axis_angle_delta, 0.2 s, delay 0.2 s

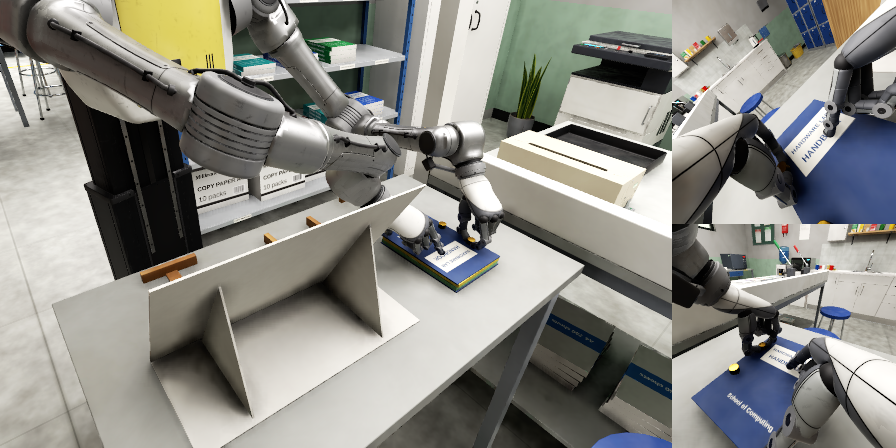R 566 208 37, -1 53 -85, 100 -2 -3, 76, tips 8 -13 132, 17 111 135, 7 47 81, -11 43 72. L 666 285 27, 3 -1 -100, -85 53 -3, 4, tips 17 -36 122, 19 -64 123, 7 -48 68, -11 -46 61. Base. Camera 832 -529 565, -46 70 -55, 82 57 4

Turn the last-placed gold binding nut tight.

right position: -0.2 -0.1 -1.3; rotation: -0.68 0.67 0.31 0.3; gripper: 6.1; thumb: 0.1 0.7 0.2; index: -0.4 -1.4 0.2; middle: 0.0 0.0 0.0; ring: 0.1 0.0 0.0
left position: 0.3 0.0 -0.1; rotation: -0.01 0.01 -1.00 53.6; gripper: 0.0; thumb: 0.1 -1.0 -0.3; index: 0.2 0.7 -0.4; middle: 0.0 -0.1 -0.1; ring: 0.0 0.0 0.0
base: 0.0 0.0 0.0
